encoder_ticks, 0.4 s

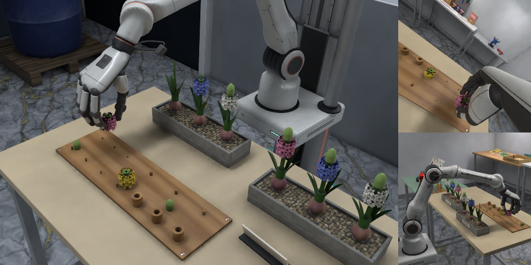R joints 10 19 87 2 45 -34, 743 -66 114, 0 0 -100, 100 7 0, 34, tips 21 39 177, 30 94 178, 6 95 178, -18 90 173, -40 93 155. Torso joints 339. Base. Camera 1207 818 764, -55 -60 -58, -75 66 3
2161,2265,3037,2068,2557,1666,34,21,39,177,30,94,178,6,95,178,-18,90,173,-40,93,155,339,0,0,2048

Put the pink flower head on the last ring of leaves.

2185,2129,3110,2049,2643,1623,18,21,50,175,29,86,177,6,91,177,-18,88,173,-39,91,155,339,0,0,2048
